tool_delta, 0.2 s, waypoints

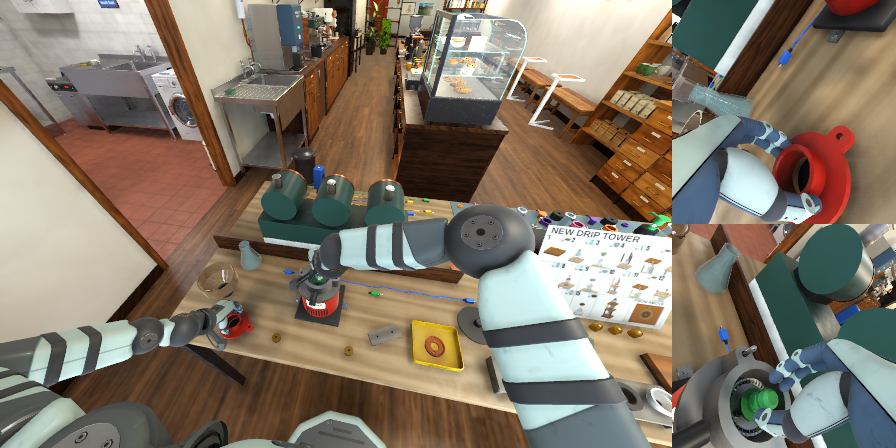R -53 565 371, -1 100 2, -30 -2 95, 27, tips 13 18 104, 20 56 105, 5 58 105, -8 35 48. L -324 722 289, -1 100 -1, -22 -1 -97, 48, tips 13 -8 105, 20 -69 106, 6 -69 106, -9 -34 55. Base. Head 10 45. Camera 1563, 0 71 71, 100 0 0

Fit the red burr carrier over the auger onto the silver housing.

R502496480500500500520t500490500i500513500m500511500r500499504 L500501500500501499482t501474495i499511498m499512497r500500497 B500500500 E502499
